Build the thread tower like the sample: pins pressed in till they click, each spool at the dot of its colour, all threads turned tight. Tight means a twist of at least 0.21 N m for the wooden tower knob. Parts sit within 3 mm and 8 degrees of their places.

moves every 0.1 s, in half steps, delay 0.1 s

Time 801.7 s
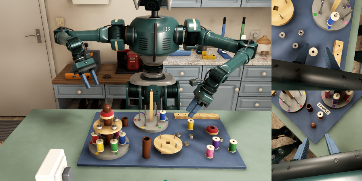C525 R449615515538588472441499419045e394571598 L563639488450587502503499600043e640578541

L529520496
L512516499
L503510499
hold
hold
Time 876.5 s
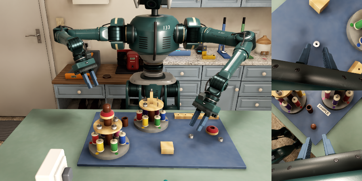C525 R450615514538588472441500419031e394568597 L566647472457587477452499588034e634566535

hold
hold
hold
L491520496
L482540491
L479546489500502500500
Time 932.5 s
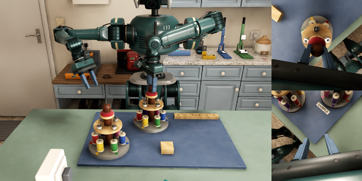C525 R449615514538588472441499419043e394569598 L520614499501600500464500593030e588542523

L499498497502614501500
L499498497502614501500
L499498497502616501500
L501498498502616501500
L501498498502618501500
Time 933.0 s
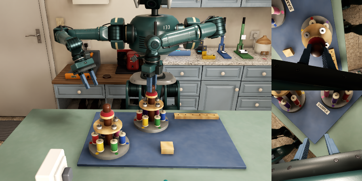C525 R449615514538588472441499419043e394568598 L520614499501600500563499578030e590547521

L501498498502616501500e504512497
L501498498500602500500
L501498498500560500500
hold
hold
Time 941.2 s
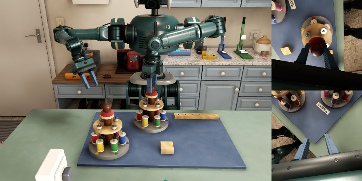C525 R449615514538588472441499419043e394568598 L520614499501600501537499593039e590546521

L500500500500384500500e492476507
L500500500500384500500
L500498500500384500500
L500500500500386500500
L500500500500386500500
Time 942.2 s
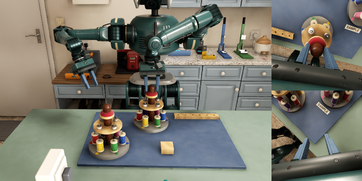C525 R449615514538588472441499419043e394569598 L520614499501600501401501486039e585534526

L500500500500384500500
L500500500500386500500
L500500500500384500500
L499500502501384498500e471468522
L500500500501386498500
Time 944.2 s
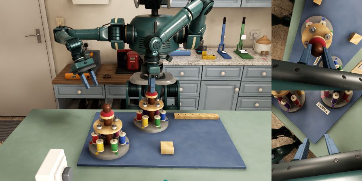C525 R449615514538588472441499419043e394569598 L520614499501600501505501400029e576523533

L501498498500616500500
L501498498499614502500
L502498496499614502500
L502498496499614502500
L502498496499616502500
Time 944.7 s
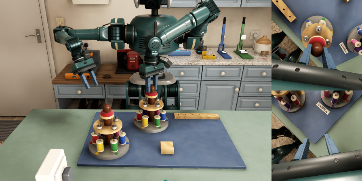C525 R449615514538588472441499419043e394569598 L520614499501600501416502446029e582530528

L502498496499616502500
L500498496499614502500
L500498496499614502500e512520490
L500498496499616502500
L500498496501616503500
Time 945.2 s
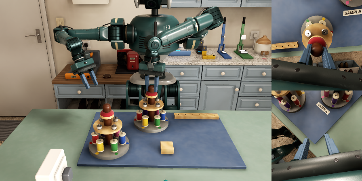C525 R449615514538588472441499419043e394568598 L520614499502600500411501545029e586537524

L500498496501616503500
L499498497501616503500
L499498497501614503500
L499498497502614501500e507518495
L499498497502616501500
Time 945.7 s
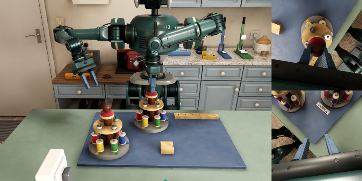C525 R449615514538588472441499419043e394568598 L520614499501600500495500600029e589544522

L499498497502616501500
L499496497502616501500
L500496500502616501500
L500496500502612501500e504512497
L500496500502610501500
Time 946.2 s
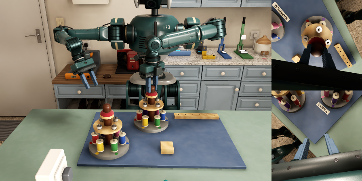C525 R449615514538588472441500419043e394568598 L520614499500600500584499554029e591549521

L500496500500602500500
L500496500500594500500
L500496500500584500500
L503496499500574500500
L502496501500552500500
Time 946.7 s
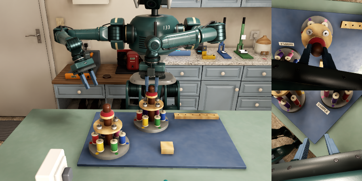C525 R449615514538588472441500419043e394568598 L520614499501600501597500475030e591552520

hold
L499496502500508500500
hold
L497496501500504500516
hold
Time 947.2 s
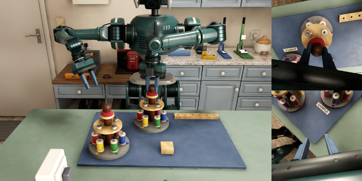C525 R449615514538588472441499419043e394568598 L520614499501600501592500460031e591553520

hold
L502502501
hold
L500492500
L500478500500500500534
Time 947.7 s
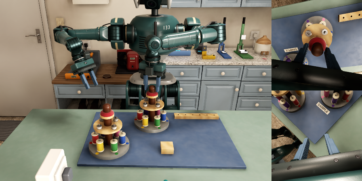C525 R449615514538588472441499419043e394568598 L520614499501600501591500459046e591553520

L504458502e504472506
L508444506
L521438515
L540442527
L559452538
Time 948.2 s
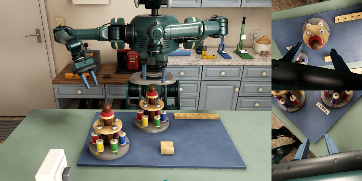C525 R449615514538588472441500419043e394568598 L523601501501600501591499459080e593547521

L573462547
L574476548
L570484544
L553494533e553492524
L535496524
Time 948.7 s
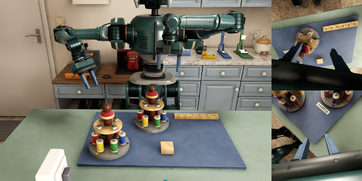C525 R449615514538588472441500419043e394568598 L541593512501600501591500459080e612543527

L518498513
hold
hold
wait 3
L500502500
hold
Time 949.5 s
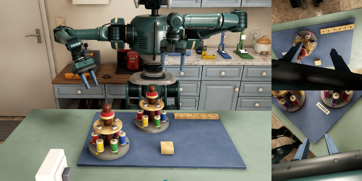C525 R449615514538588472441499419043e394569598 L544593515501600501591500459080e617542530

hold
hold
hold
hold
hold
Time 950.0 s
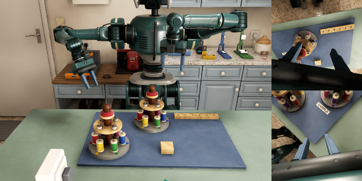C525 R449615514538588472441499419043e394569598 L544593515501600501591500459080e617542530

hold
hold
hold
hold
hold
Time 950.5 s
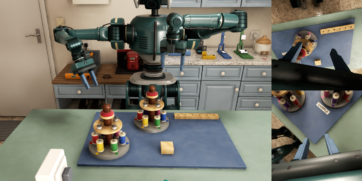C525 R449615514538588472441499419043e394569598 L544593515501600501591500459080e617542530

done
